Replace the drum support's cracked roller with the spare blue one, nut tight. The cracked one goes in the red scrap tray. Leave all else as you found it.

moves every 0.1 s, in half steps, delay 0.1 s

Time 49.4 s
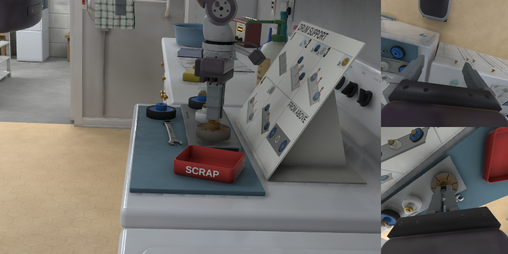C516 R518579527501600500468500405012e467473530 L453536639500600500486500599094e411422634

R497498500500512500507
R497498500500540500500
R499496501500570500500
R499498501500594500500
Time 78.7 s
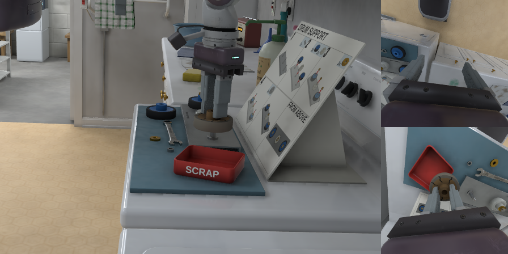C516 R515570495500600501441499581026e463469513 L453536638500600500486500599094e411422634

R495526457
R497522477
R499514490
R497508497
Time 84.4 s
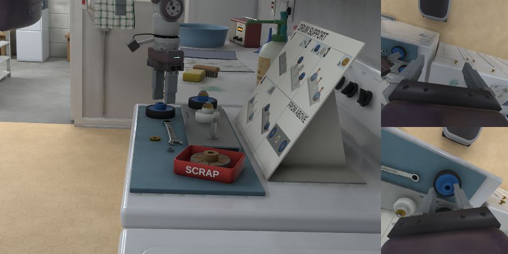C516 R488584580500600500441500581044e457465565 L453536639500600500486500599094e411422634

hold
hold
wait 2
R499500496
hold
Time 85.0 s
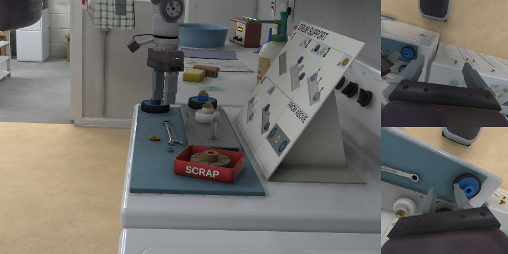C516 R488584580500600500441500581044e457466565 L453536639500600500486500599094e411422634

hold
hold
R494486506
R490474518
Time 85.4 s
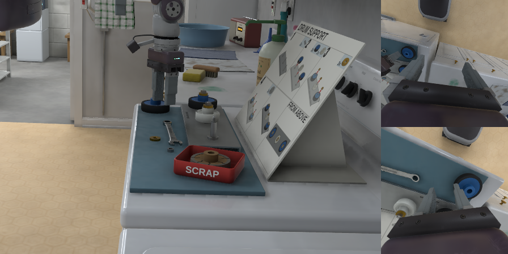C516 R488584579500600500441500581044e457466565 L453536639500600500486500599094e411422634

R481474541
R474484556
R474500556
R481510541
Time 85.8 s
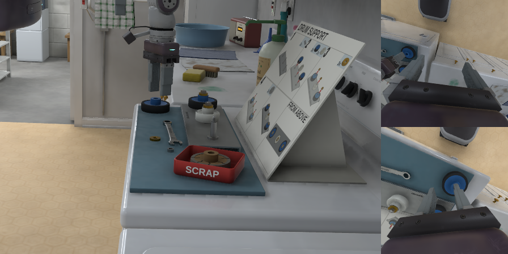C516 R484580588500600500441500581044e454463569 L453536639500600500486500599094e411422634

R487516524
R494514511
R496510504
R497508500
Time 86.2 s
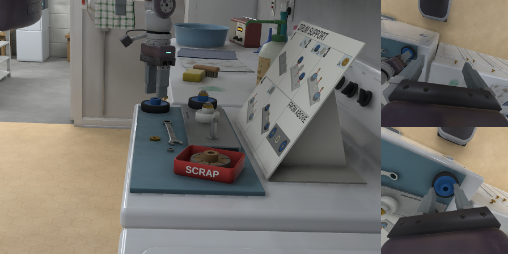C516 R482584593500600500441500581044e452466574 L453536639500600500486500599094e411423634

hold
hold
hold
R499506501
R497512503
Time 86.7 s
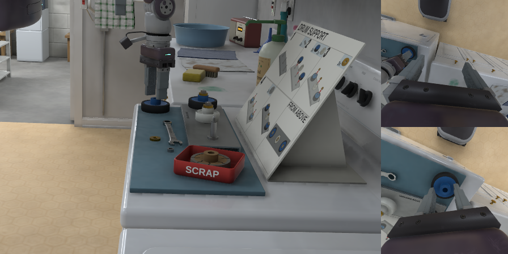C516 R482584593500600500441500581044e453467574 L453536639500600500486500599094e411422634

R499514501
R497512500
R499508499
R499504499
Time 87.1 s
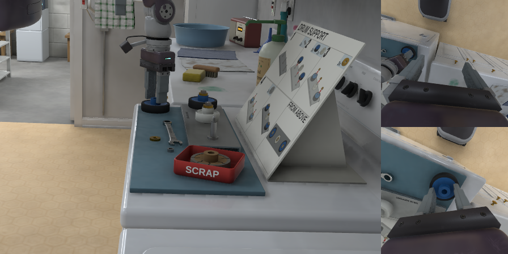C516 R482587594500600500441500581044e453469575 L453536639500600500486500599094e411423634

hold
hold
hold
R499498499500500500460
R499498499500500500460
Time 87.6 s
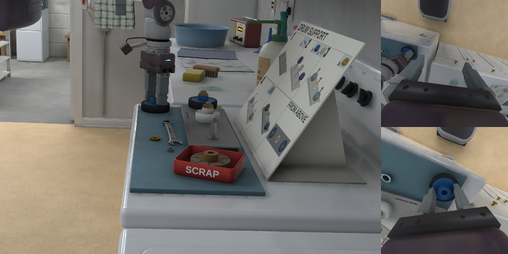C516 R482588594500600500441500581044e453470575 L453536639500600500486500599094e411422634

R499500499501500499461
hold
R497490497
R497472497
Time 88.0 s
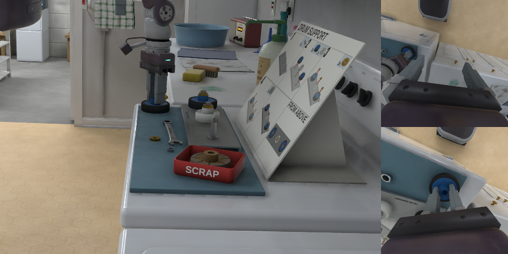C516 R482588594500600500441500581025e454470575 L453536639500600500486500599094e411422634

R506454486
R519442462
R532442435
R542448417
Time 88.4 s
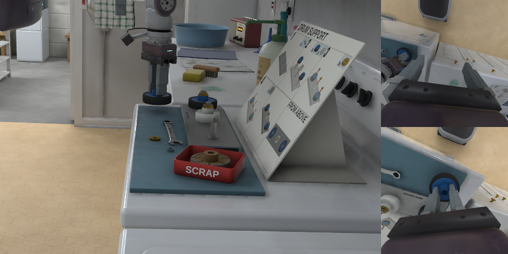C516 R484580590501600501441500581025e453463571 L453536639500600500486500599094e411423634

R548456406
R551462403497500500500
R551468400
R551472400
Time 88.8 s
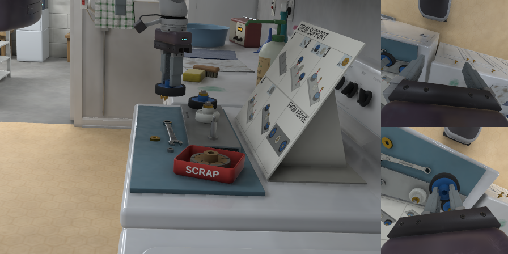C516 R494571572500600501441500581025e456456558 L453536639500600500486500599094e411423634

R552474402
R551478403
R544484416
R535490433
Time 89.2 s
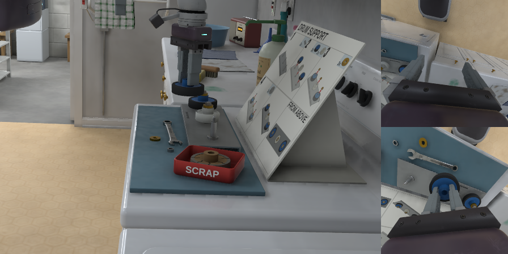C516 R504566553500600500441500581025e459456546 L453536639500600500486500599094e411422634

R522494454
R515496472
R507496485
hold
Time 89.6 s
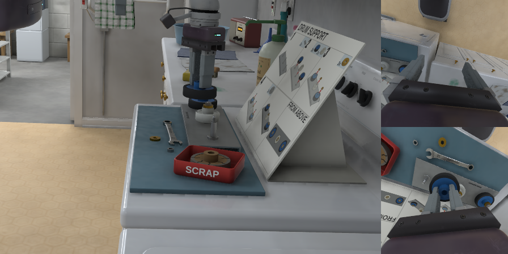C516 R510565542500600500441500581025e461457539 L453536639500600500486500599094e411422634

hold
hold
R497498500
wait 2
R506498486
R515498469
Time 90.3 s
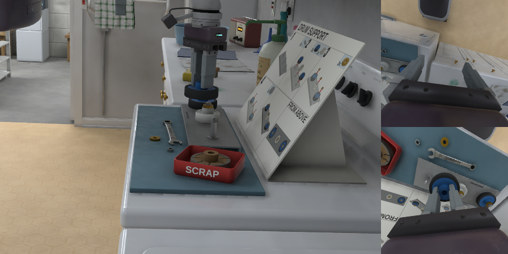C516 R510565541500600500441500581025e461458539 L453536639500600500486500599094e411422634

R522500456
R523504452
R523512455
R520522461
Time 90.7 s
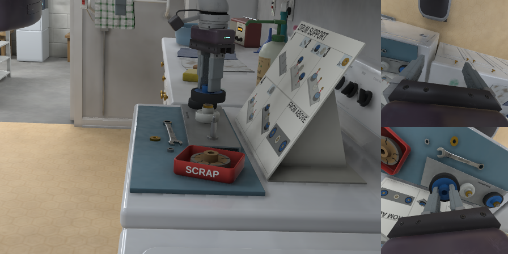C516 R515565533500600500441500581025e463461534 L453536639500600500486500599094e411422634

R512536475
R502548490
R497552500
R499550501
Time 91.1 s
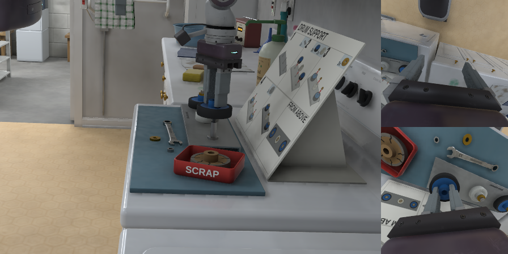C516 R518573527500600500441500581025e466468531 L453536639500600500486500599094e411422634

R499540501
R497528500
R497516500
R497510500
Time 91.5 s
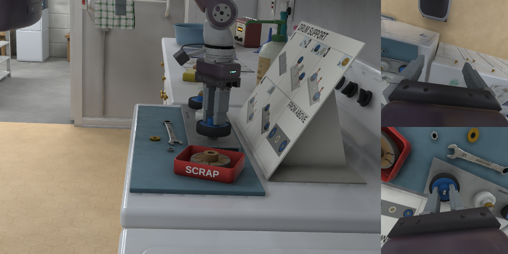C516 R518582527500600500441500581025e468475531 L453536639500600500486500599094e411422634

R499504501
hold
hold
R497498500500500500513
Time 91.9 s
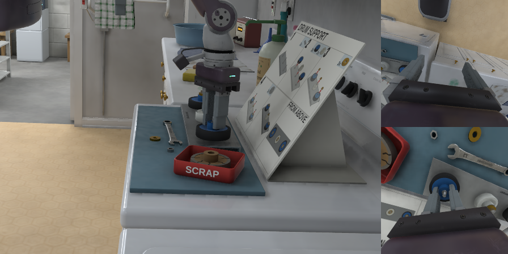C516 R518584527500600500441500581025e468477531 L453536639500600500486500599094e411422634

hold
hold
hold
R499488501
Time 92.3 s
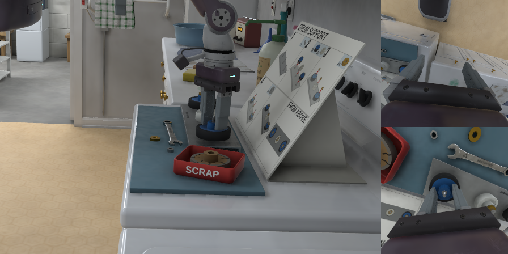C516 R518584527500600500441500581038e468477531 L453536639500600500486500599094e411422634

R499466501
R489452500
R470452501
R443472502
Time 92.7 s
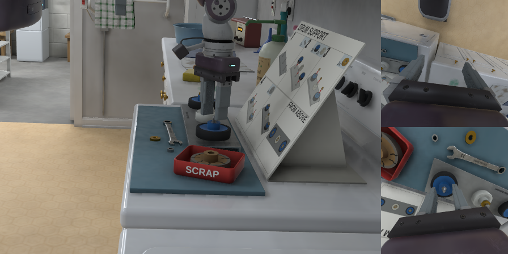C516 R517577527501600500441501581038e467472531 L453536639500600500486500599094e411422634

R415502504
R397530506
R392548504
R405556503
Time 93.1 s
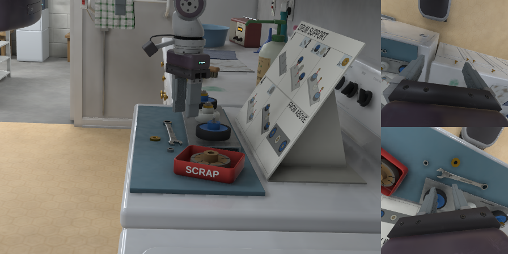C516 R499579528501600500441501581038e462463531 L453536639500600500486500599094e411422634

R431556503
R455550502
R477538503e518526499 Le500502500
R493524501
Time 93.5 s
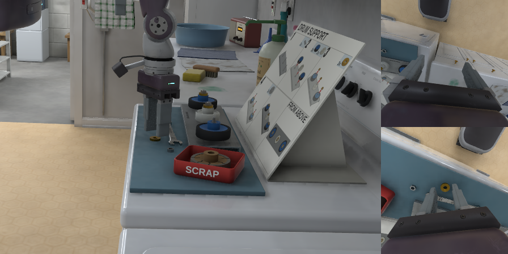C516 R486590529500600500441500581038e461467531 L453536639500600500486500599094e411423634

R499516501
R500508500 L497498500
hold
hold
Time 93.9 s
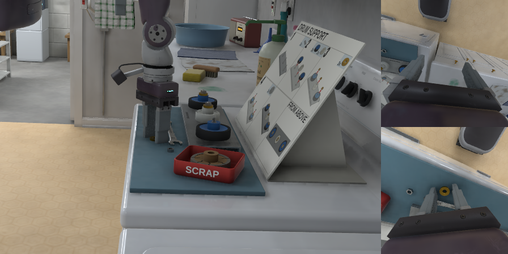C516 R486593529500600500441500581038e464470530 L453536639500600500486500599094e411423634

hold
R497500500500500500462
hold
hold
hold
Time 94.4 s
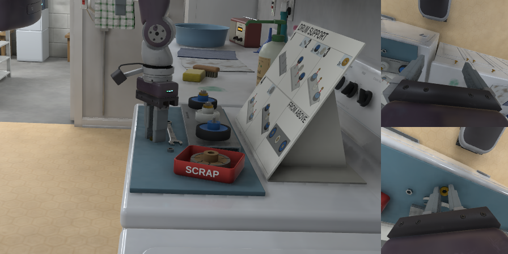C516 R486593529500600500441500581021e464470530 L453536639500600500486500599094e411423634

R499496499
R499482499
R504462499
R527442499
R551432498
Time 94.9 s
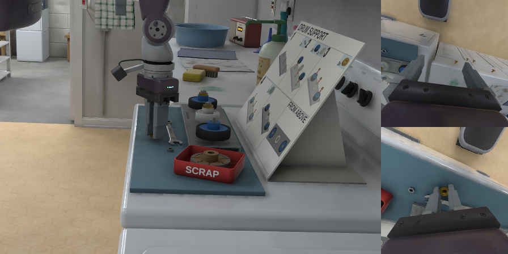C516 R487590529501600500441501581021e463467530 L453536639500600500486500599094e411423634

R576434498
R589442497
R593456496
R589468497
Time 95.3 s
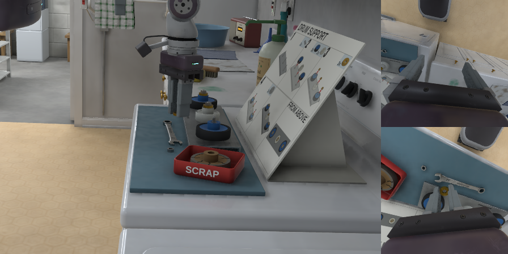C516 R501577528500600500441500581021e462462531 L453536639500600500486500599094e411423634

R567484497
R545496498
R524506499
R508510500
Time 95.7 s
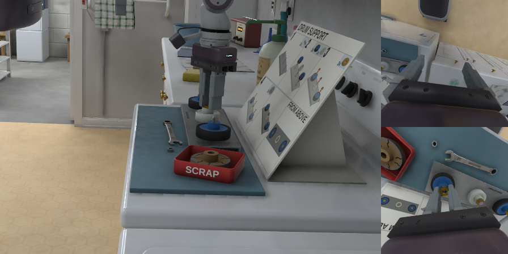C516 R516573527500600500441500581021e466467531 L453536639500600500486500599094e410423634

R503506500
R500502500
hold
hold
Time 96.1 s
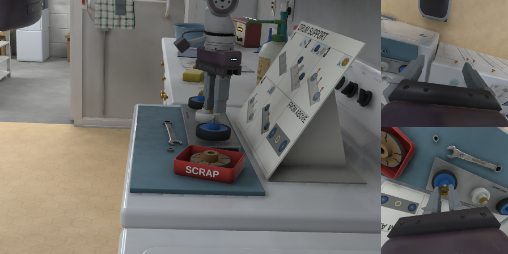C516 R518575527500600500441500581021e467470531 L453536639500600500486500599094e410423634

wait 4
R497496503
hold
hold
R497498500
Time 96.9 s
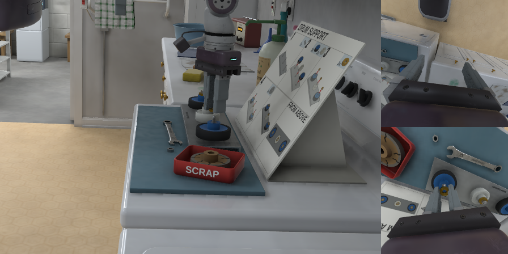C516 R518575528500600500441500581021e467469531 L453536639500600500486500599094e410423634

hold
R497504500
R499512499
R499520499
R497522500
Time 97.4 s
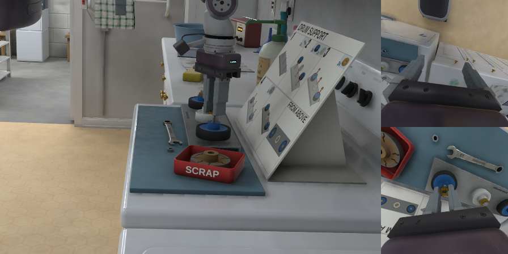C516 R518577527500600500441500581021e467471531 L453536639500600500486500599094e410423634

R497518500
R497512500
hold
R499500501
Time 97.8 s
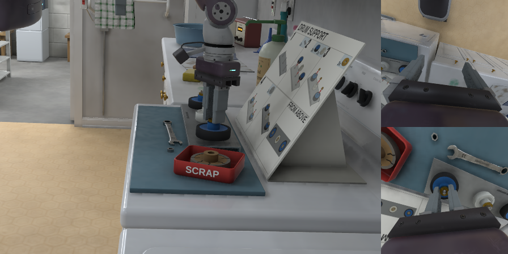C516 R517581527500600500441500581021e468474531 L453536639500600500486500599094e410423634

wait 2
R497498500
R497498500500500500510
R497498500500500500509
hold
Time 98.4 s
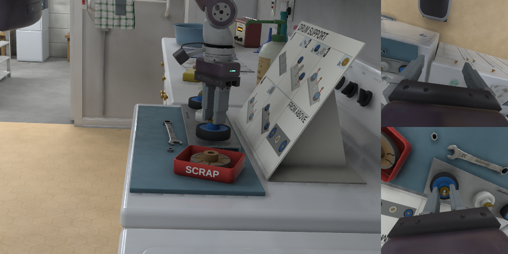C516 R518581527500600500441500581031e468474531 L453536639500600500486500599094e410423634

hold
R497488500
R497472500
R489464494
R471470481
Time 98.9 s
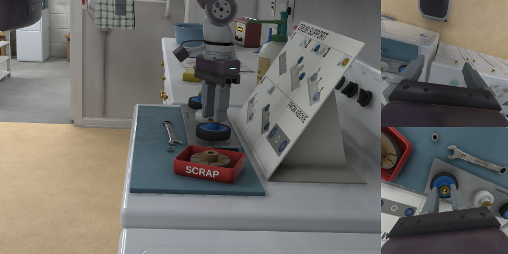C516 R518579527500600500441500581030e468472531 L453536639500600500486500599094e410423634

R450490465
R433516451
R426538444
R426550444
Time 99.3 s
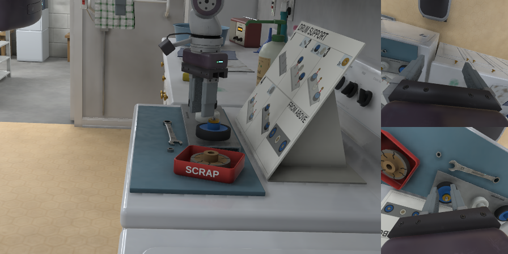C516 R509577521500600500441500581030e464465526 L453536639500600500486500599094e410423634

R438554454
R458552471
R476542484
R490530496
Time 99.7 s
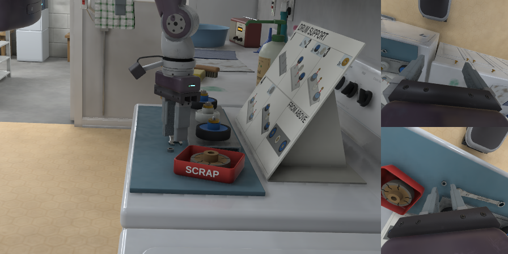C516 R496588511500600500441500581030e463469519 L453536638500600500486500599094e411423634

R497518500
R499512501
hold
hold
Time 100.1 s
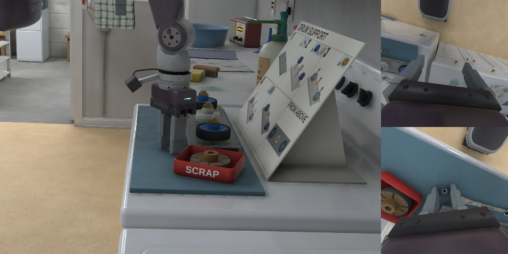C516 R495593511500600500441500581030e464473518 L453536639500600500486500599094e411423634

R499498501
hold
hold
R497498500500500500470
hold
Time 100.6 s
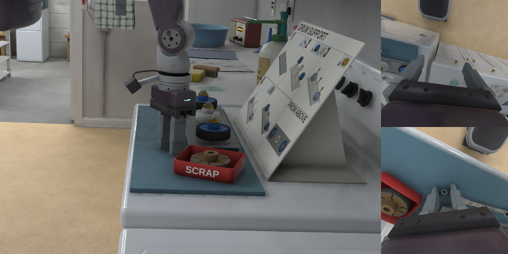C516 R495593511500600500441500581029e464474518 L453536639500600500486500599094e411423634

hold
hold
R499488501499492499500
R499470501499478499500
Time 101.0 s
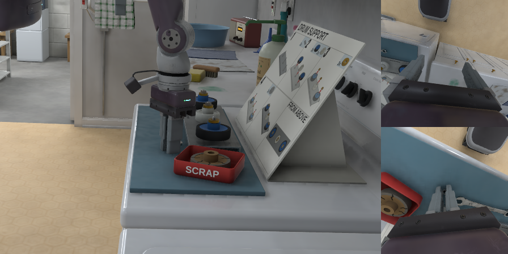C516 R495593511500600500440500580012e464474518 L453536639500600500486500599094e411423634

R508452509500458500500
R522440520500434500500
R535438530500416500500
R545442537501406501500
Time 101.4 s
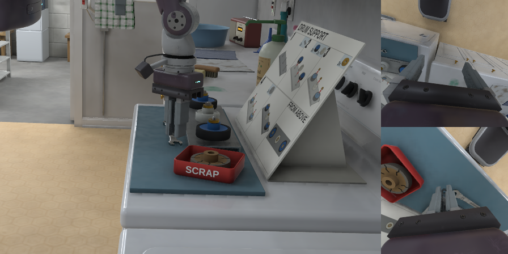C516 R498583513501600499416501554012e463467520 L453536638500600500486500599094e411423634

R552448542500400503500
R555454545500398500500
R553462543500396500500
R546472539500396500500
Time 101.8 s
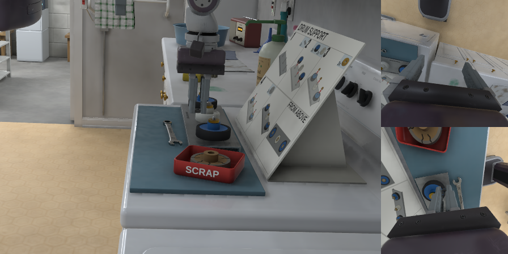C516 R510573522500600500401500485012e463464526 L453536639500600500486500599094e411423634

R535486530500396500500
R524498519501402499500
R514504512501408499500
R506506506501418499500
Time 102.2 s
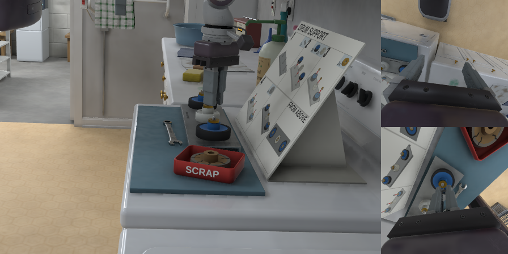C516 R517571527500600500437500423012e466466530 L453536639500600500486500599094e410423634

R500504503499440499500
R497502500499470499500
hold
hold
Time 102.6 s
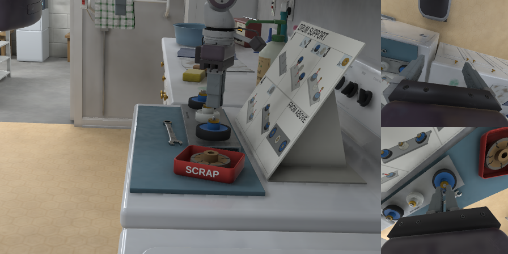C516 R517573528500600500468500405012e466467531 L453536639500600500486500599094e410423634

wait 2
R500506500
R501514499
R499520499
R497522500
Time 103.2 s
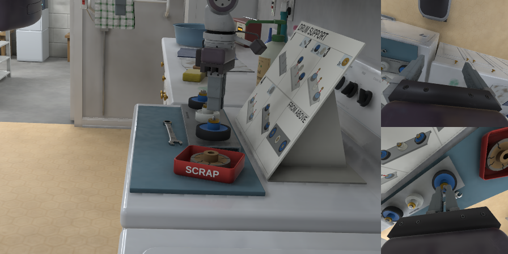C516 R518575527500600500467500405012e467469531 L453536639500600500486500599094e410423634

R497516500
R497512500
R497506500
R499504501500506500500
